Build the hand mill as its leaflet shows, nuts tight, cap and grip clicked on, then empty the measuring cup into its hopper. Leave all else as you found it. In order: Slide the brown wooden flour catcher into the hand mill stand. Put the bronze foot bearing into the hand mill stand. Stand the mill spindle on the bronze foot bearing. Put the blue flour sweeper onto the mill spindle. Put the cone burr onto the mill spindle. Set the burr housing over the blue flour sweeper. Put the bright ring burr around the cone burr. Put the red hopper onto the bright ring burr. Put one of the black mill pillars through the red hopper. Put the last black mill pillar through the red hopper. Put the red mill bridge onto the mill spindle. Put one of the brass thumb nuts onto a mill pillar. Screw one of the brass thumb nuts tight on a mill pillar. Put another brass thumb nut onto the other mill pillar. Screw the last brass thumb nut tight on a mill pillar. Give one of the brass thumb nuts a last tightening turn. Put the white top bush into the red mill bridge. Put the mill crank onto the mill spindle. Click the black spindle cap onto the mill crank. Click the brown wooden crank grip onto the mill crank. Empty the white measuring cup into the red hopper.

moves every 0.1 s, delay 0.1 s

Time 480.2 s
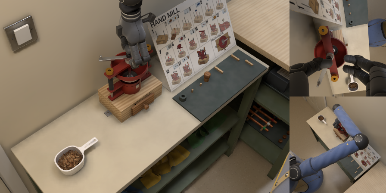C551 R490711464500600501548501412028t500475657i515525660m485525660e584591506

R501506498t500498503
R501507498t500498504
R501507498
R500499499500500500500t500497505
R501499498499500499500
Rt500497504
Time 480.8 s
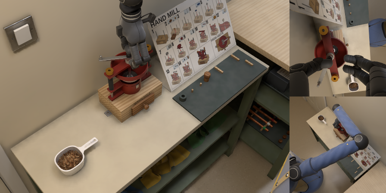C551 R490711464499600502548502412027t500475658i515525660m485525660e584591506

hold
hold
hold
R502492499t500494503i500503500m500503500
R506483500t500493502i500504500m500504500e509484498
